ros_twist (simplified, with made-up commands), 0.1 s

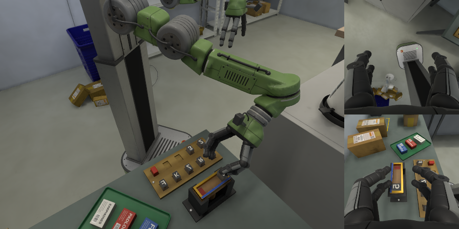R 441 -403 936, -43 -66 -62, -83 55 -1, 46, tips 18 -31 147, 18 31 146, -18 31 146, -18 -32 147. L 361 140 1049, 5 -7 -100, -20 -98 6, 126, tips 18 74 147, 18 -74 147, -18 -74 147, -18 74 147. Base. Camera 464 -723 1416, -31 65 -69, 92 39 -5

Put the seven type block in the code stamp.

right_twist: {linear: {x: -0.183, y: 0.051, z: -0.026}, angular: {x: 0.00, y: 0.02, z: -0.03}}
right_gripper: {position: 0.047}
right_thumb: {thumb_x: 0.000, thumb_y: 0.000, thumb_z: 0.000}
right_index: {index_x: 0.000, index_y: 0.000, index_z: 0.000}
right_middle: {middle_x: 0.000, middle_y: 0.000, middle_z: 0.000}
right_ring: {ring_x: 0.000, ring_y: 0.000, ring_z: 0.000}
left_twist: {linear: {x: -0.005, y: 0.001, z: 0.001}, angular: {x: 0.00, y: 0.00, z: 0.00}}
left_gripper: {position: 0.126}
left_thumb: {thumb_x: 0.000, thumb_y: 0.000, thumb_z: 0.000}
left_index: {index_x: 0.000, index_y: 0.000, index_z: 0.000}
left_middle: {middle_x: 0.000, middle_y: 0.000, middle_z: 0.000}
left_ring: {ring_x: 0.000, ring_y: 0.000, ring_z: 0.000}
cmd_vel: {linear: {x: 0.000, y: 0.000}, angular: {z: 0.00}}
